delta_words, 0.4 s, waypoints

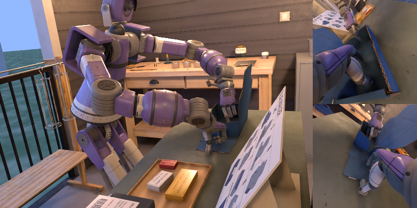R 164 466 930, 7 99 8, 61 -10 78, 32, tips 15 13 108, 16 78 107, 6 43 74, -10 40 66. L 276 450 1158, 17 98 -4, 27 0 96, 40, tips 16 -8 124, 15 -81 125, 6 -43 74, -10 -40 66. Base. Camera 468, -3 28 96, 99 11 0

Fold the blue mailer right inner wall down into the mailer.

R right 6 up 20 away 9 tipaway 3 tipright 2 close 15t503504498i500500500m500500500r500500500 L right 2 down 15 away 2 cw 1 close 15t496493500i500499501m499500499r500500500 B500500500
